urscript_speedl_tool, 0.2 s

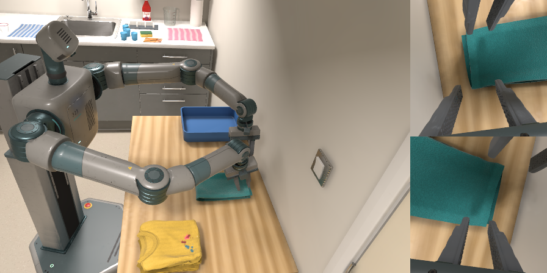R 243 938 900, 25 94 23, 93 -30 21, 35. L 246 902 1023, 8 99 -15, -99 7 -13, 60. Base. Camera 1798, 5 61 79, 100 -8 0

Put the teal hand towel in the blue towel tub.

speedl(in_tool([0.032, -0.076, -0.058, 0.03, -0.02, -0.40]), a=5) # right
rq_move(176) # right
speedl(in_tool([0.000, 0.000, 0.000, 0.00, 0.00, 0.00]), a=5) # left
rq_move(135) # left
set_base([0.000, 0.000, 0.00])
